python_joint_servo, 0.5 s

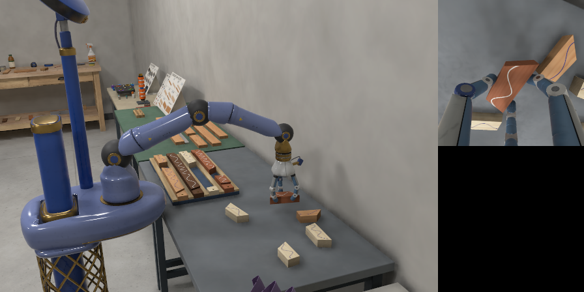R joints 17 59 5 55 -5 66 91, 658 -156 77, 1 0 -100, -23 -97 0, 59, tips 0 -37 151, 32 19 151, -32 20 151. Torso joints 582. Base. Camera -58 -1550 807, 30 90 -32, 95 -32 -3
arm.servo_j([0.297, 1.023, 0.091, 0.968, -0.082, 1.148, 1.585])
arm.gripper.move(0.059)
arm.move_thumb(0.000, -0.037, 0.151)
arm.move_index(0.032, 0.019, 0.151)
arm.move_middle(-0.032, 0.020, 0.151)
torso.move(0.582)
base.move(0.000, 0.000, 0.000)

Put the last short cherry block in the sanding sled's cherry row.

arm.servo_j([0.230, 0.825, 0.221, 1.272, -0.192, 1.062, 1.380])
arm.gripper.move(0.044)
arm.move_thumb(0.000, -0.032, 0.150)
arm.move_index(0.030, 0.016, 0.150)
arm.move_middle(-0.031, 0.017, 0.151)
